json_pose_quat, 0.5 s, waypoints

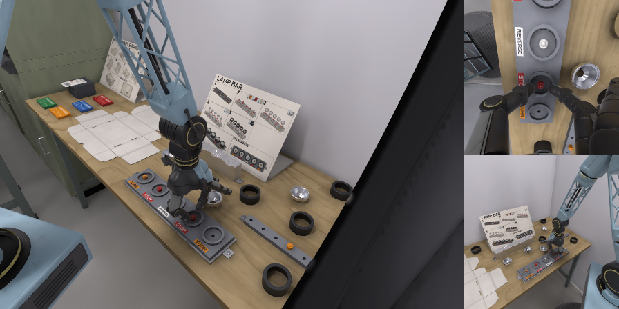R 423 -225 911, 4 -1 -100, 90 -43 4, 26, tips 0 -26 176, 30 124 157, 0 23 178, -30 121 161. Camera -55 -470 1487, 79 22 -58, 30 -95 4
{"arm": {"position": [0.423, -0.225, 0.911], "rotation": [0.016, 0.845, 0.534, 0.011], "gripper": 0.026, "thumb": [0.000, -0.026, 0.176], "index": [0.030, 0.124, 0.157], "middle": [0.000, 0.023, 0.178], "ring": [-0.030, 0.121, 0.161]}}

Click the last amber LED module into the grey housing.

{"arm": {"position": [0.423, -0.259, 0.947], "index": [0.030, 0.124, 0.158], "ring": [-0.030, 0.124, 0.157]}}
